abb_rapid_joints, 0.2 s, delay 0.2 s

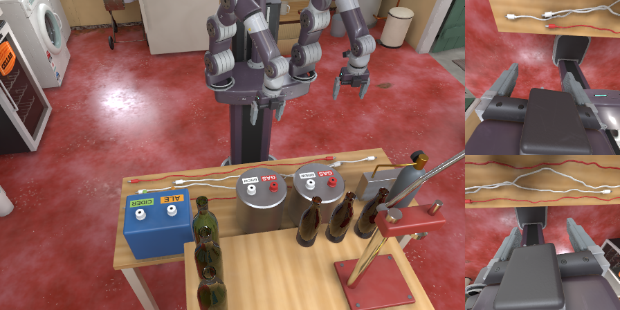R joints -29 9 13 111 -6 51 21, 355 -48 1047, -2 -10 -99, 19 -98 9, 94. L joints 20 6 -5 131 -6 52 -25, 300 298 1077, -10 5 -99, -15 -99 -4, 94. Torso joints 716. Base. Camera 1293 -303 1860, -68 9 -72, 14 99 -1
T_ROB_R: MoveAbsJ [-28.6,9.1,13.5,110.5,-5.7,50.7,21.4], vmax, fine, tool0;
T_ROB_R: g_MoveTo 94.0;
T_ROB_L: MoveAbsJ [20.2,5.9,-5.0,131.1,-6.1,52.2,-25.0], vmax, fine, tool0;
T_ROB_L: g_MoveTo 94.0;
Set_torso [716.0];
Set_base [0.0,0.0,0.0];

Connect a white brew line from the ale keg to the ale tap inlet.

T_ROB_R: MoveAbsJ [-18.6,11.0,17.4,113.9,-19.9,47.5,8.3], vmax, fine, tool0;
T_ROB_L: MoveAbsJ [13.7,14.8,-1.5,127.3,-14.8,49.5,-23.9], vmax, fine, tool0;
Set_base [0.1,0.1,0.0];
